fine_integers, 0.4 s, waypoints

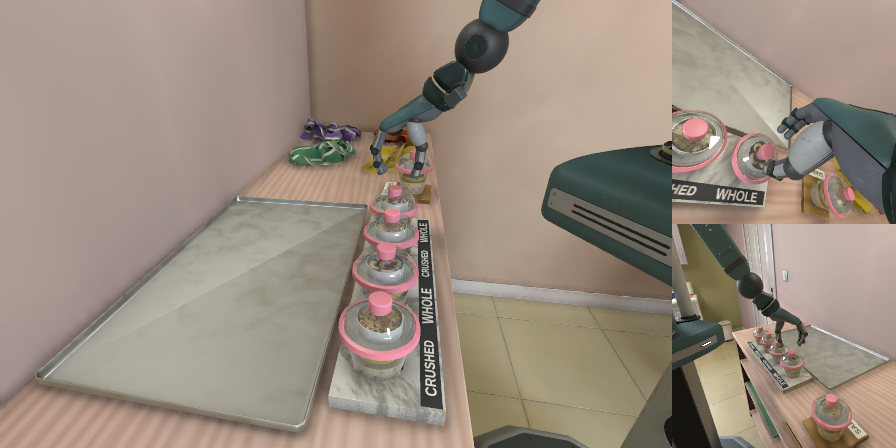R 368 296 154, 0 0 -100, 75 67 0, 50, tips 15 14 125, 24 79 126, 7 79 126. Base. Camera -215 596 375, 85 -25 -46, -30 -95 -2
36781,29553,15363,12825,28675,2,4955,1495,1428,12473,2397,7870,12557,676,7896,12588,0,0,0

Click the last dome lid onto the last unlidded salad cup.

34122,27237,19918,12833,28671,-31,4984,1510,1377,12472,2394,7895,12556,671,7915,12583,1,1,-1
